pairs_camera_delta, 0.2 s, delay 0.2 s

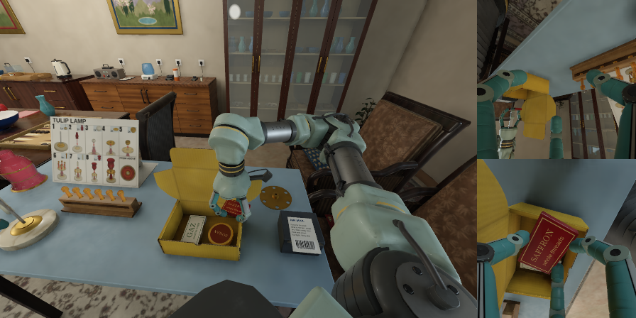R -15 147 499, 1 82 57, -35 54 -77, 49, tips 0 -46 147, 23 14 145, -21 14 145. L -556 186 385, 49 39 78, -86 3 52, 85, tips 0 51 147, 43 -25 147, -43 -25 146. Base. Head -37 34. Camera 563, 0 -82 -57

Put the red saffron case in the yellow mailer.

R: position x=-53 y=+33 z=+32 rotation rx=-0.1 ry=-0.3 rz=+0.3 grip=-15 thumb thumb_x=+0 thumb_y=+18 thumb_z=-3 index index_x=+1 index_y=-11 index_z=-2 middle middle_x=+0 middle_y=-11 middle_z=-2 | L: position x=+0 y=+0 z=+0 grip=+1 thumb thumb_x=+0 thumb_y=+1 thumb_z=+0 index index_x=+0 index_y=+0 index_z=+0 middle middle_x=+0 middle_y=+0 middle_z=+0 | base forward=+0 left=+0 turn_left=+0.0
